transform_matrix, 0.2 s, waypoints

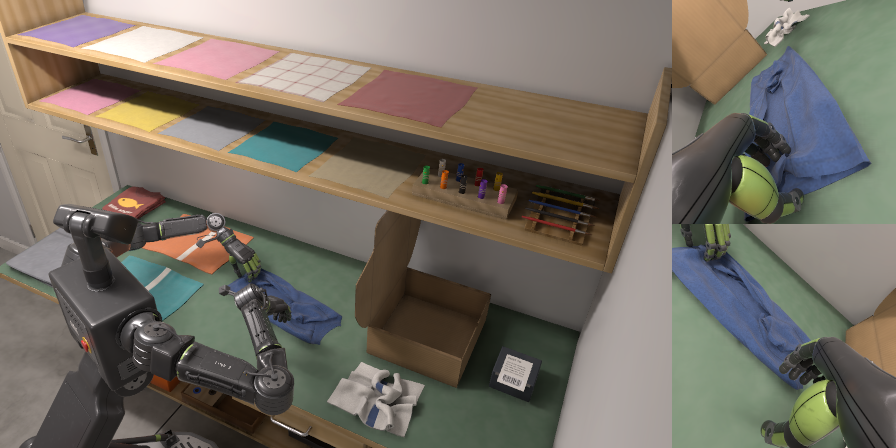R 405 -184 128, -1 -1 -100, 94 34 -2, 59, tips 15 10 124, 21 84 125, 4 84 125, -13 85 121, -27 87 109. L 544 163 20, 3 -18 -98, -19 96 -18, 42, tips 15 -18 124, 21 -75 125, 4 -75 125, -13 -76 122, -28 -78 109. Base. Camera -285 -1230 1384, 55 60 -58, 74 -67 0
right matrix: -0.335 0.942 -0.013 0.405 0.942 0.335 -0.013 -0.184 -0.008 -0.016 -1.000 0.128; gripper: 0.059; thumb: 0.015 0.010 0.124; index: 0.021 0.084 0.125; middle: 0.004 0.084 0.125; ring: -0.013 0.085 0.121; little: -0.027 0.087 0.109
left matrix: -0.981 -0.194 0.028 0.544 -0.196 0.964 -0.180 0.163 0.008 -0.182 -0.983 0.020; gripper: 0.042; thumb: 0.015 -0.018 0.124; index: 0.021 -0.075 0.125; middle: 0.004 -0.075 0.125; ring: -0.013 -0.076 0.122; little: -0.028 -0.078 0.109
base: 0.000 0.000 0.000

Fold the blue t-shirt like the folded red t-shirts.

right matrix: -0.335 0.942 -0.013 0.405 0.942 0.335 -0.013 -0.184 -0.008 -0.017 -1.000 0.128; ring: -0.013 0.084 0.121
left matrix: -0.981 -0.194 0.027 0.543 -0.195 0.964 -0.182 0.163 0.009 -0.184 -0.983 0.017; index: 0.021 -0.076 0.125; ring: -0.013 -0.073 0.122; little: -0.027 -0.075 0.109
